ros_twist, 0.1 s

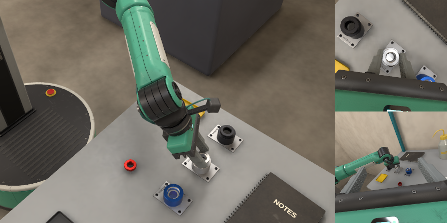R 569 -324 318, 74 67 -7, 64 -73 -22, 110. L 849 0 49, 44 25 -86, 49 -87 -1, 35. Camera 1087 -478 845, -37 51 -77, 78 62 4

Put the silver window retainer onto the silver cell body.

right_twist: {linear: {x: 0.000, y: 0.000, z: 0.000}, angular: {x: 0.00, y: 0.00, z: 0.00}}
right_gripper: {position: 0.110}
left_twist: {linear: {x: -0.001, y: 0.001, z: -0.005}, angular: {x: 0.00, y: 0.00, z: 0.00}}
left_gripper: {position: 0.025}
